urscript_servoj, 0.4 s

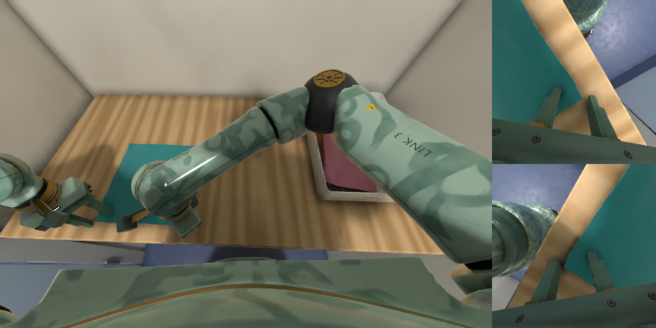R joints 93 -15 -107 100 100 -80 10, 269 158 15, -3 15 -99, 75 65 8, 41. L joints 64 97 -84 131 103 -74 -85, 288 388 15, -6 -14 -99, -65 76 -7, 40. Torso joints 266. Base. Camera 163 -2 484, 50 -2 -86, -3 -100 0
servoj([1.6175, -0.2593, -1.8760, 1.7408, 1.7395, -1.3966, 0.1665]) # right
rq_move(160) # right
servoj([1.1239, 1.6917, -1.4685, 2.2839, 1.7928, -1.2884, -1.4875]) # left
rq_move(163) # left
set_torso([0.266])
set_base([0.000, 0.000, 0.0000])

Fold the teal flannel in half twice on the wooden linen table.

servoj([1.6124, -0.2617, -1.8779, 1.7285, 1.7214, -1.3913, 0.1592]) # right
rq_move(194) # right
servoj([1.1216, 1.6868, -1.4747, 2.2755, 1.7906, -1.2549, -1.5054]) # left
rq_move(196) # left
set_base([0.000, 0.000, 0.0004])
